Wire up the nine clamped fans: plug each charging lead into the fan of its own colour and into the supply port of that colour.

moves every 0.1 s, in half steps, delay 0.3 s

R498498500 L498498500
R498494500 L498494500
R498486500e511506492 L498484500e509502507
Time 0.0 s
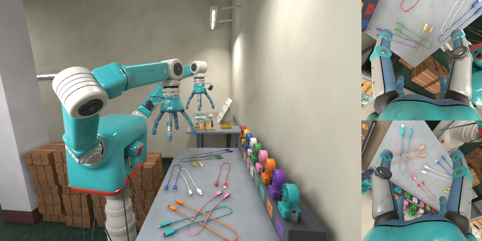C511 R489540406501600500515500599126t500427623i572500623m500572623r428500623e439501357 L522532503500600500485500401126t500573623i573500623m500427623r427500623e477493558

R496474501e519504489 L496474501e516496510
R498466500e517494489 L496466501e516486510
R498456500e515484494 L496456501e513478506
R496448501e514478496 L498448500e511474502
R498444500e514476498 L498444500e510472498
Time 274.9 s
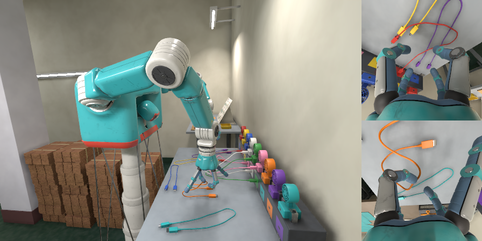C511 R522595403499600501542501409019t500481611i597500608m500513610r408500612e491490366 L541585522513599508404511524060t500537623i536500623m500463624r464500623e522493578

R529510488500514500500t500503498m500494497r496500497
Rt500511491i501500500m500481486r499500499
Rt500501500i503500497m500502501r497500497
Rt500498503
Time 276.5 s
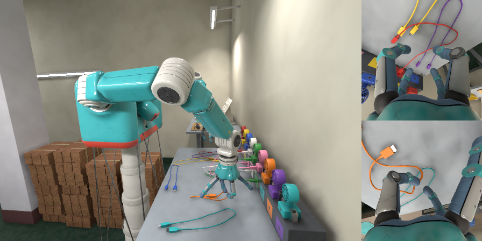C511 R535600398499600500520500402013t500487611i596500609m500513611r404500608e493497367 L541585522513599508404511524060t500537623i536500623m500463624r464500623e522493578

hold
hold
hold
hold
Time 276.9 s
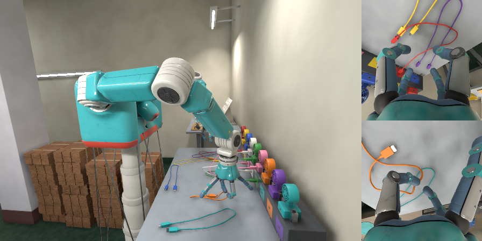C511 R535600398499600500520500402013t500487611i596500609m500513611r404500608e493497367 L541585522513599508404511524060t500537623i536500623m500463624r464500623e522493578

hold
hold
hold
hold
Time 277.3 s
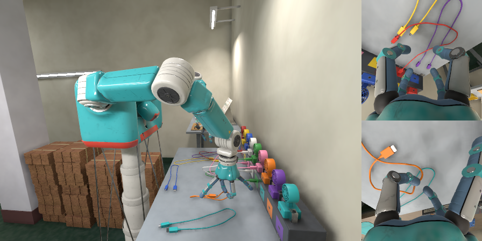C511 R535600398499600500520500402013t500487611i596500609m500513611r404500608e493497367 L541585522513599508404511524060t500537623i536500623m500463624r464500623e522493578

hold
hold
hold
hold
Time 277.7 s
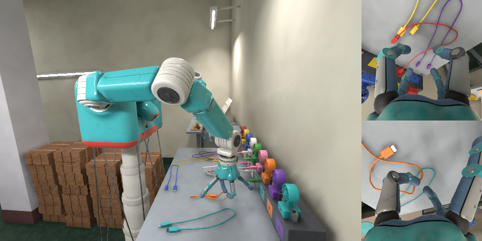C511 R535600398499600500520500402013t500487611i596500609m500513611r404500608e493497367 L541585522513599508404511524060t500537623i536500623m500463624r464500623e522493578

R474490514500488500500e498476502
R447482527500476498500
R432478535500464498500
R428478536500456500500
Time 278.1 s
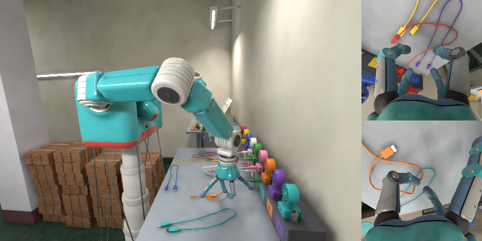C511 R535600398499600500520500402013t500487611i596500609m500513611r404500608e493497367 L541585522513599508404511524060t500537623i536500623m500463624r464500623e522493578

R424478538500448500500
R421480541500442500500
R414492539500438500500e504478518
R412504536500436502500e509490523
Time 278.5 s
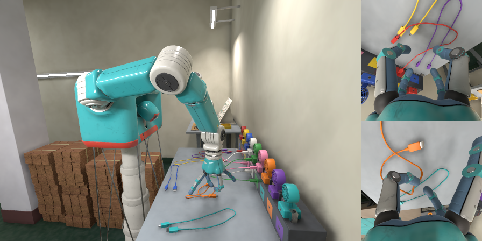C511 R521596406500600500548500412013t500487611i596500609m500513611r404500608e492488368 L541585522513599508404511524060t500537623i536500623m500463624r464500623e522493578

R415516531500438502500e513508523
R419526527500442500500e515526520
R422532522502448500500e515538520
R426536520502456500500e517542522
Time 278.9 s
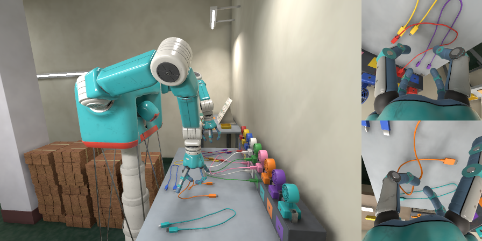C511 R505595413500600500579500439013t500487611i596500609m500513611r404500608e493485371 L541585522513599508404511524060t500537623i536500623m500463624r464500623e522493579

R434542519500466500500e515560520
R444550517500478500500e509572511 Le500502500
R465550511500490500500e505566505
R486542504e501552506
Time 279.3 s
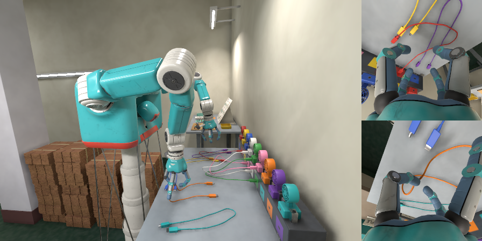C511 R486603419500600501597500478013t500487611i596500609m500513611r404500608e497495376 L541584522513599508404511524060t500537623i536500623m500463624r464500623e522493578

R496530502e500532502
R498518500e500518502
R500506500
hold
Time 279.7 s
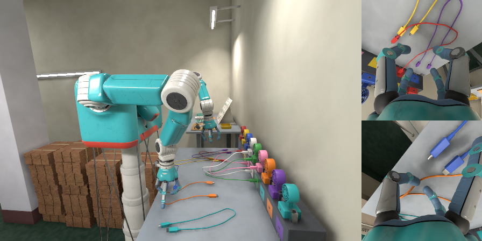C511 R480613421500600500599500485013t500487611i596500609m500513611r404500608e497505377 L541585522513599508404511524060t500537623i536500623m500463624r464500623e522493578

hold
hold
hold
R500500500t500497500m500504500
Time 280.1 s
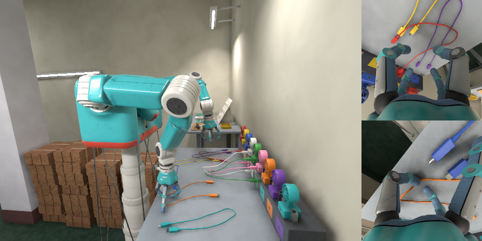C511 R480615421500600500599500485013t500487611i596500609m500513611r404500608e497507378 L541585522513599508403511524060t500537623i536500623m500463624r464500623e522493578

R498502500t500496500m500505500
R492502501t500494500m500506500
R488500502m500506501
R484498502t500492501m500508501
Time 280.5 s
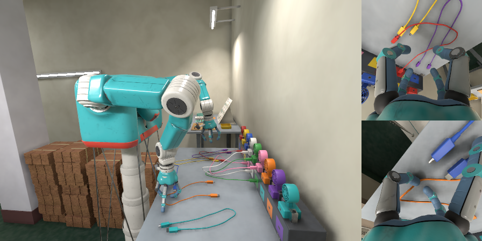C511 R480616421500600500599500484014t500486611i596500609m500513611r404500608e497507378 L541585522513599508404511524060t500537623i536500623m500463624r464500623e522493578

R482498502t500493501m500507501
R484490502t500494501m500506501
R488478502
R496462501t500501501m500499501
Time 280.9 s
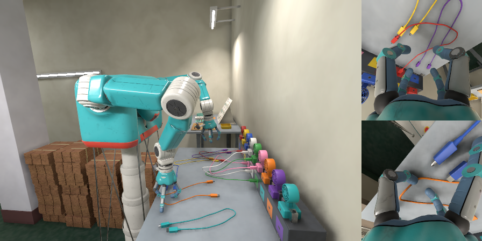C511 R478616421500600500599500484026t500480610i596500609m500520610r404500608e497509377 L541585522513599508404511524060t500537623i536500623m500463624r464500623e522493578

R500446498t500503500m500497500
R506436497e500436498 Le500502500
R508436499e498432502
R504458499e498454500
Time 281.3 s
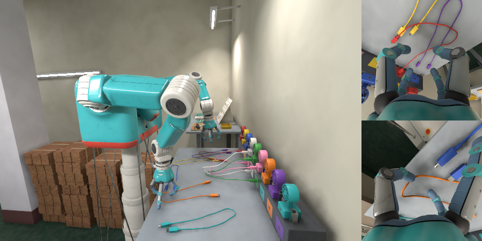C511 R476612422500600500599500484037t500475611i596500609m500525611r404500608e497506377 L541585522513599508404511524060t500537623i536500623m500463624r464500623e522493578

R500484500
hold
hold
hold
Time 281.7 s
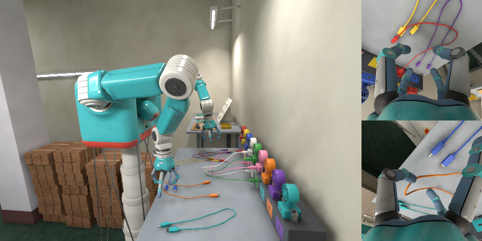C511 R478600422500600500599500484031t500478611i596500609m500522611r404500608e497494376 L541585522513599508404511524060t500537623i536500623m500463624r464500623e522493579

hold
Rt500494505i497500503m500506505r503500503
Rt500480512i490500508m500521513r510500508
Rt500461513i482500512m500535513r518500512
Rt500459507i480500512m500541507r520500512
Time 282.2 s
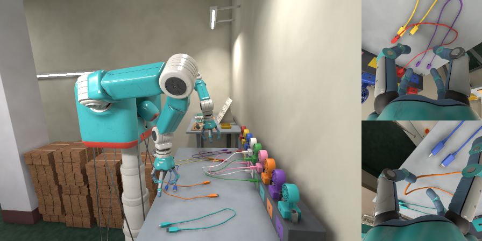C511 R478600421500600500599500484031t500478611i596500609m500522611r404500608e497494376 L541585522513599508404511524060t500537623i536500623m500463624r464500623e522493579

Rt500468500i485500508m500533500r515500508
hold
Rr504500502
hold
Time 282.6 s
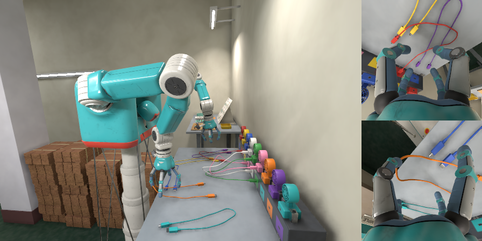C511 R478600421500600500599500484107t500439625i579500620m500559625r421500620e497494376 L541585522513599508404511524060t500537623i536500623m500463624r464500623e522493579

hold
hold
Rt500504500i495500500m500496500r505500500 L490502473500516500500t500497501i496500500m500505500r504500500
Rt500513500i487500500m500488500r512500500 L483506446498532500500t500489501i488500500m500512500r512500500
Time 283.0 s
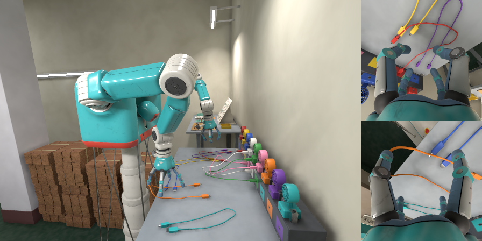C511 R478600421500600500599500484126t500428623i573500623m500572623r427500623e497494376 L541585522513599508404511524060t500537623i536500623m500463624r464500623e522493579

Ri488500500m500488500r512500500 L479506430498542502500t500488500
Rt500510500i489500500m500489500r511500500 L478506426500546502500t500494498i492500498m500509497r508500498
Rt500506500i489500500m500489500r511500500 L478508424500552500500t500481492i473500488m500528487r527500488e526508434
Rt500505500i488500500m500489500r511500500 L476510422500558500500t500494498i492500497m500509497r508500497
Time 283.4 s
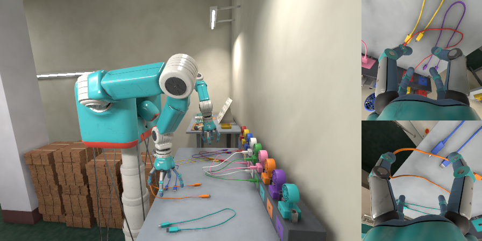C511 R478600421500600500599500484111t500438623i563500623m500562623r437500624e497494376 L538586513513599505410510543044t500528624i528500623m500472624r472500623e525495572

Rt500504500i489500500m500489500r511500500 L478508422500562502500t500483493i478500489m500521489r522500489
Rt500505500i489500500m500489500r511500500 L478508424500562502500t500508504i512500506m500487506r488500506
Rt500507500i488500500m500488500r511500500 L478508424500560500500i512500506m500487506r488500506
Rt500508500i488500500m500488500r512500500 L478506424500560500500t500511505
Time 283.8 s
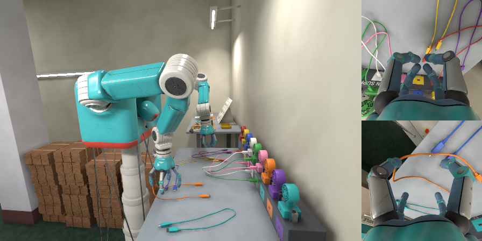C511 R478600421500600500599500484094t500445623i552500623m500552623r448500623e497494376 L534588498514599500431509572015t500517619i513500618m500488617r487500618e529496561

Rt500509500i488500500m500488500r512500500 L478506426500562502500e508506434
Rt500509500i488500500m500488500r512500500 L476508426500562502500e503504431
Rt500510500i487500500m500487500r513500500 L476508426500560502500
Rt500512500i494500500m500494500r506500500 L478508424500562500500
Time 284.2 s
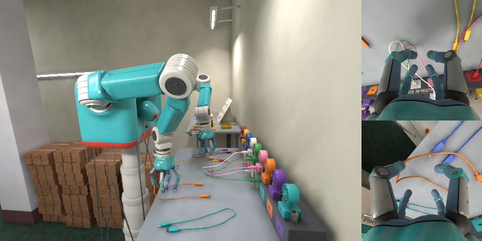C511 R478600421500600500599500484070t500454623i537500623m500537624r462500624e497494376 L529591479511599494477508597033t500524623i523500623m500477623r477500623e533499544

Rt500512500i494500500m500494500r506500500 L478508422500560500500
Rt500513500r504500500 L476508422502558500500
Rt500505499i490500497m500490497r511500497 L478508422502554500500
Rt500517493i471500486m500471486r529500486 L478508426500548500500
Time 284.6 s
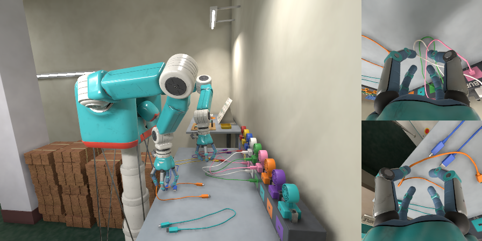C511 R478600421500600500599500484047t500467623i527500623m500527624r472500624e497494376 L524593463506599491522508597035t500524623i524500623m500476623r476500623e532502529

Rt500502500i501500500m500501500r499500500 L479506434500538500500
Ri508500503r492500503 L483504444500528500500e481514448
Ri515500506m500515506r485500506 L490502467500516500500e488506467
Rt500498501
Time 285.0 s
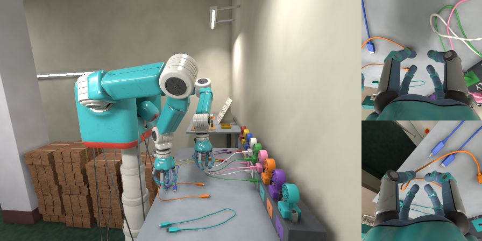C511 R478600421500600500599500484015t500481620i509500617m500509617r491500617e497494376 L519595447502600490554507584035t500524623i524500623m500476623r476500623e528507515

L498498500
hold
hold
hold
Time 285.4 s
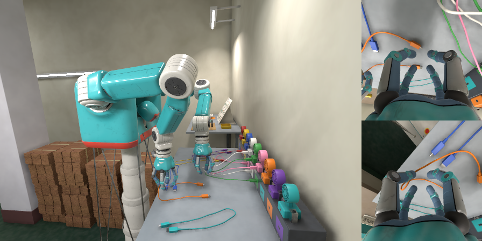C511 R478600421500600500599500484034t500476623i523500623m500523623r477500623e497494376 L518596442502600490560507580035t500524623i524500623m500476623r476500623e527508510

hold
hold
hold
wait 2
L492512499502516500500t500497499i496500499m500504499r504500499
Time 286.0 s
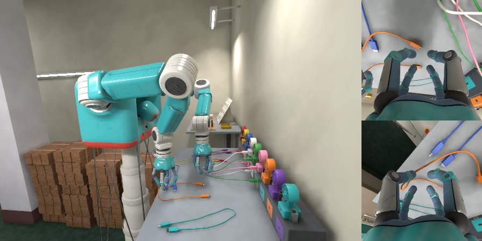C511 R478600421500600500599500484035t500476623i524500623m500524623r476500623e497494376 L518596442502600490560507580035t500524623i524500623m500476623r476500623e527508510

L486528498506534501500t500491497i487500495m500513495r513500495
L484534498510546501500t500496499i495500498m500505498r506500498
L486534498510550499500t500491496i486500494m500513494r514500494
L488534498508548497500t500504502i506500503m500494503r494500503
L490534497508542497500t500504502r493500503
